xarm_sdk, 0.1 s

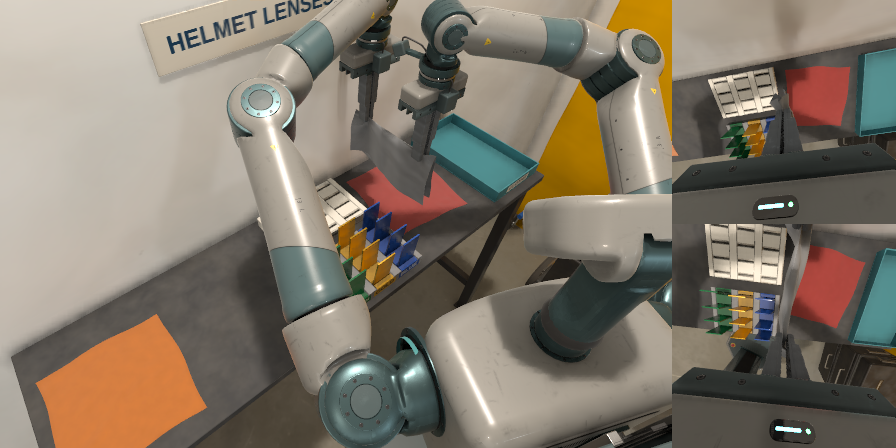R 516 -32 284, 0 0 -100, 39 -92 0, 8. L 677 36 283, -1 0 -100, 39 -92 -1, 2. Base. Camera -81 317 829, 63 -18 -76, -26 -97 1
right.set_servo_cartesian([516.1, -32.1, 284.5, 179.9, 0.0, 22.7])
right.set_gripper_position(55)
left.set_servo_cartesian([676.9, 36.0, 282.7, -179.5, 0.5, 22.7])
left.set_gripper_position(14)
base.move(0.0, 0.0, 0.0)

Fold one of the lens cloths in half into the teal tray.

right.set_servo_cartesian([515.7, -32.2, 284.6, 179.9, 0.0, 22.7])
right.set_gripper_position(27)
left.set_servo_cartesian([677.0, 36.1, 282.9, -179.5, 0.4, 22.7])
left.set_gripper_position(9)
base.move(28.3, -57.6, 0.1)
